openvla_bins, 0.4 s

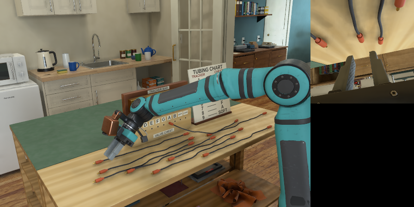R -179 202 1059, -58 79 -20, 58 23 -78, 26. Base. Camera 568, -4 -95 -30

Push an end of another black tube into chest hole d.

128 128 128 128 128 128 61 128 128 128
